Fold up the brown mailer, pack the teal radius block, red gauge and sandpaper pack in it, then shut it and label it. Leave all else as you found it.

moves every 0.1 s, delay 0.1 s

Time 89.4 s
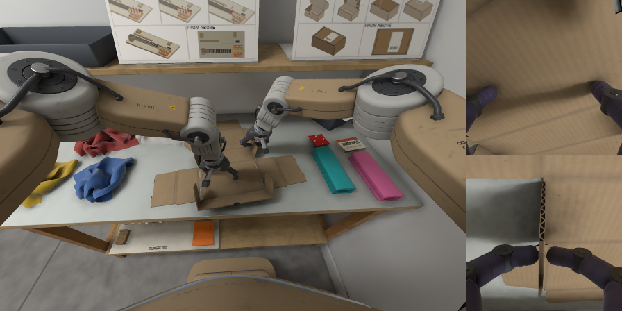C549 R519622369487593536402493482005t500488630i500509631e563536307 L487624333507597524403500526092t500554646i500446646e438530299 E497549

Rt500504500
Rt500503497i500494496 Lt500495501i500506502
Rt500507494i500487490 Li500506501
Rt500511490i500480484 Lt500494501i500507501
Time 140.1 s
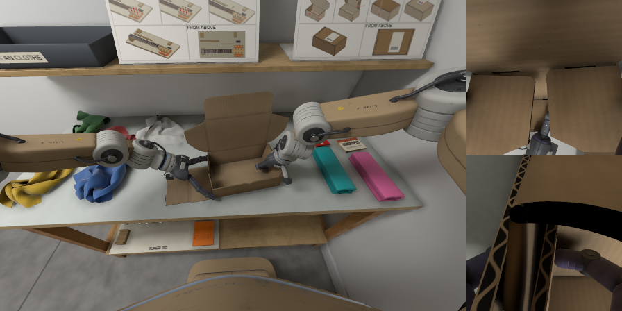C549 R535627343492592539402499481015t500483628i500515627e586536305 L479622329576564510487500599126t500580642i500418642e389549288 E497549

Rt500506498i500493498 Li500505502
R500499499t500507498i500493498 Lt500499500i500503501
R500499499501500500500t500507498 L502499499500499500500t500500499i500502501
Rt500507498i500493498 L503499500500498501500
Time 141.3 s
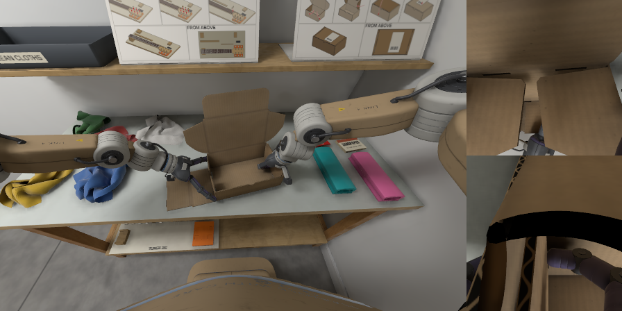C549 R535627344493591540402500481005t500487628i500509628e586536305 L480622328575565512484500599126t500583641i500412639e389549288 E497549

Li500513506
Li500514507
Rt500510495i500490494 L502498501500497500500t500507495i500506502
Rt500512493i500486491 L502498499500495500500i500505502
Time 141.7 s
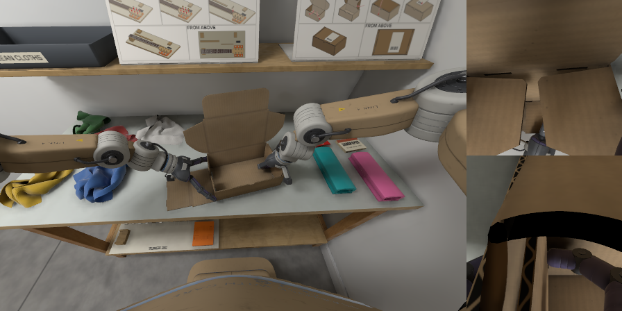C549 R536627344493591540402500481005t500487628i500509628e586536305 L480622328575565512484500599126t500583641i500414640e389549288 E497549

L503498498501494500500i500504501
Rt500513493i500485491 L503498496500495499500
L503498496500495499500
L502498496500495500500
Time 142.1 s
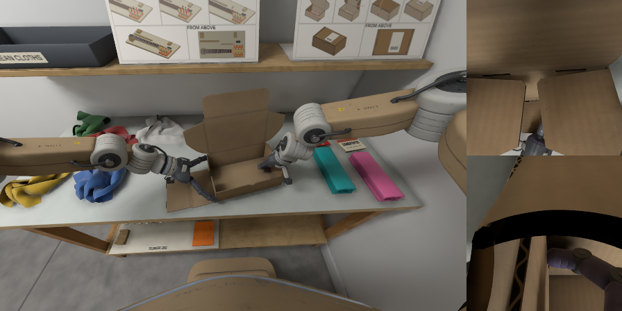C549 R535627344492591540402500481005t500487628i500509628e586536305 L480622327575564516479500598126t500589636i500412637e388549287 E497549

L503498497500495500500
L505499498
L507499499i500505502
L508498500i500505503
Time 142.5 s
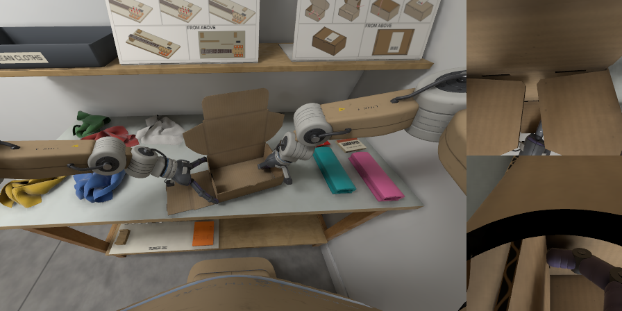C549 R536627344493591540402500481005t500487629i500509628e586536305 L481622326574564518476501597126t500590636i500411637e387550286 E497549

L507498500
hold
Lt500495503i500502501
L503498501i500501500
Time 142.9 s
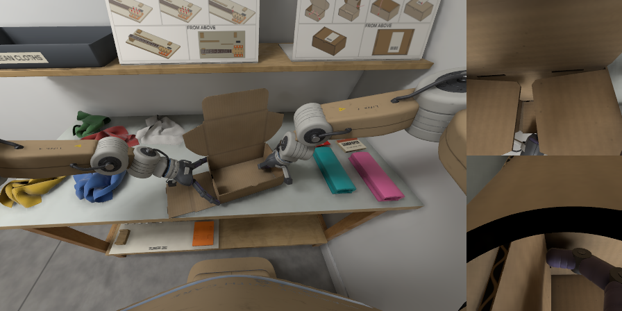C549 R536627344493591540402500481005t500487629i500509628e586536305 L482622326574564518476501597126t500589636i500408635e388550287 E497549

Lt500496503i500501500
Lt500498502i500501500
Lt500498502i500501501
Lt500498501i500506504
Lt500491504i500518509
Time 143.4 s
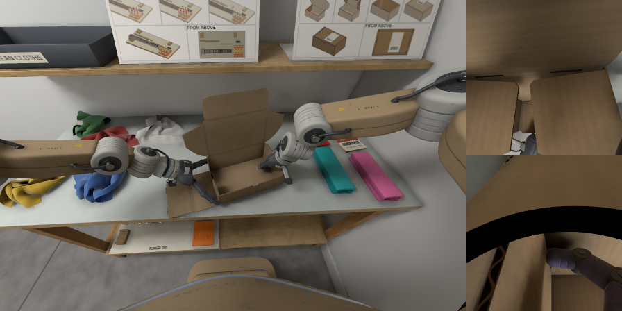C549 R536627344492591540402500481005t500487629i500509628e586536305 L482622326574564518476500597126t500584641i500406633e388550287 E497549

Lt500482506i500531513
Lt500480506i500537514
Lt500485504i500534513
L504498502501497500500t500490503
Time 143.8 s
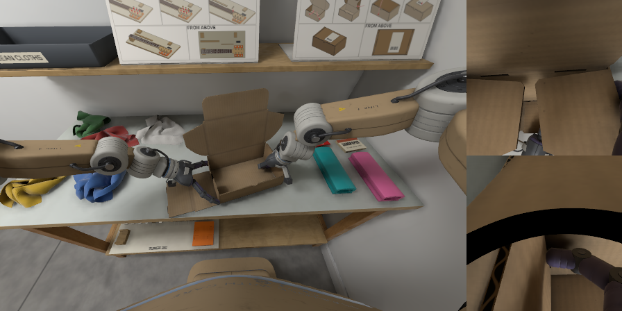C549 R536627344493591540402500481005t500487629i500509628e586536305 L482622326574564517477501597126t500570645i500412636e388550287 E497549

L504498502t500490503i500533512
Lt500491503i500531510
Lt500493502i500529509
R497501498t500509495i500491495 Lt500496501i500525508
R497500499500499501500t500502499i500498499 Lt500499500i500520507
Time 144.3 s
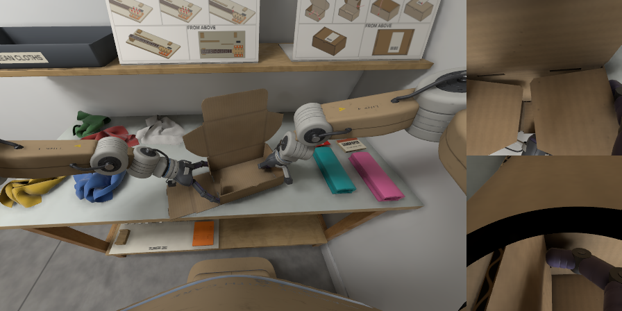C549 R536627344493591540402500481005t500487629i500509628e587536305 L482622326574565517477501597126t500567647i500417639e388550287 E497549

R498500500500497501500t500498500i500502500 Lt500504499i500512505
R498499500500497500500t500498500i500503500 Lt500508498i500506503
R499499500500497500500 Lt500509497i500502502
R500498500500497500500 Lt500508497i500499500
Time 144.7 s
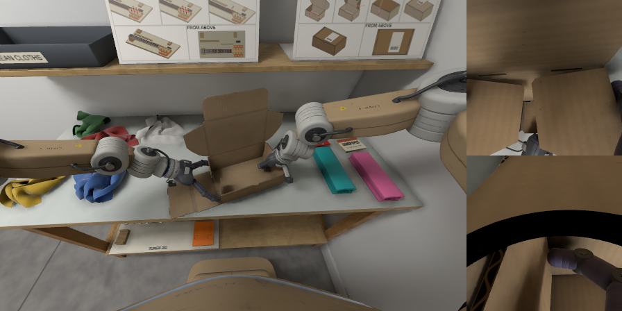C549 R535627345491591540403500477012t500482630i500511628e587536305 L482622326574564518476500597126t500573645i500418640e388550287 E497549

R500498500500497500500 Lt500508497i500501503
Lt500505498
R500499499t500503499
hold
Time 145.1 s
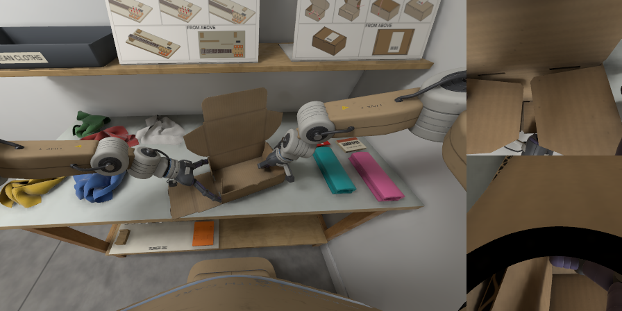C549 R536627345490591539403500474014t500481630i500512628e588535305 L482622326574564519475500597126t500582642i500418642e388550287 E497549

Rt500504498
R500499499 L500499499500500500500i500501501
Rt500505498i500499500
hold
